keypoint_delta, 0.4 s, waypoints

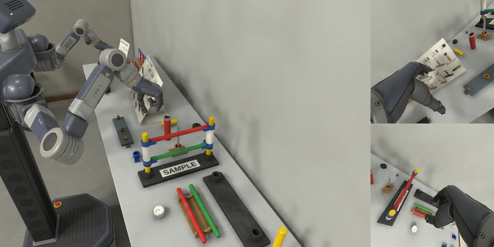R -110 563 864, 0 100 0, 96 0 26, 17, tips 15 25 124, 15 69 125, 6 44 74, -10 41 66, -21 39 60. L -408 667 1468, 0 100 0, -96 0 -26, 96, tips 15 12 123, 21 -106 124, 4 -106 125, -13 -107 122, -28 -104 102. Base. Camera 1012, 1 59 81, 100 -2 0

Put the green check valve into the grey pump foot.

R504503494495499500504499502t500500500i500500500m500500501r500500500l501500500 L504499494499499502499500501 B531423525
